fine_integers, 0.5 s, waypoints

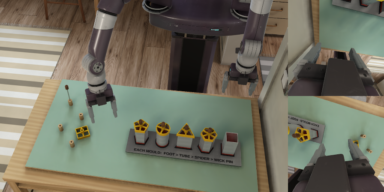R 557 -330 1013, 27 14 -95, 44 -90 0, 77. L 371 174 1038, 0 0 -100, 0 -100 0, 94. Base. Camera 1284 -67 2018, -64 -9 -76, -14 99 0
55723,-33040,101299,-29554,-6834,-4603,7705,37108,17386,103783,31388,-6,32,9400,0,0,0

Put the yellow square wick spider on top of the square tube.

55842,-43671,93925,-29285,-7482,-4869,7705,37074,17318,103750,31398,-5,13,9400,2,14,2
